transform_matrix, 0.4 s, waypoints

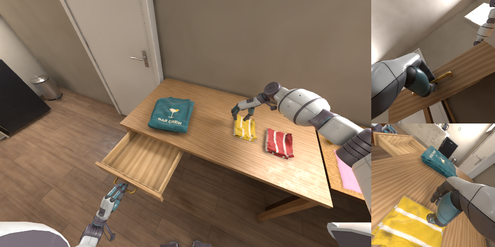R 739 -370 882, 0 0 -100, 27 96 0, 38, tips 21 29 153, 30 87 155, 6 87 155. L 347 351 717, 88 -40 -25, -23 10 -97, 0, tips 21 -49 152, 28 -62 153, 7 -59 151. Base. Head 0 49. Camera 107 0 1546, 66 0 -75, 0 -100 0
right matrix: -0.962 0.271 -0.005 0.739 0.271 0.962 0.002 -0.370 0.005 0.001 -1.000 0.882; gripper: 0.038; thumb: 0.021 0.029 0.153; index: 0.030 0.087 0.155; middle: 0.006 0.087 0.155
left matrix: -0.415 -0.229 0.881 0.347 -0.910 0.103 -0.402 0.351 0.001 -0.968 -0.251 0.717; gripper: 0.000; thumb: 0.021 -0.049 0.152; index: 0.028 -0.062 0.153; middle: 0.007 -0.059 0.151
base: 0.000 0.000 0.000
head: 0.001 0.848

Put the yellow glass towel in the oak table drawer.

right matrix: -0.963 0.271 -0.003 0.736 0.271 0.963 0.001 -0.370 0.003 0.000 -1.000 0.876
left matrix: -0.415 -0.234 0.879 0.341 -0.910 0.106 -0.402 0.355 0.001 -0.967 -0.256 0.719; thumb: 0.025 -0.077 0.140; index: 0.029 -0.047 0.146; middle: 0.007 -0.057 0.150
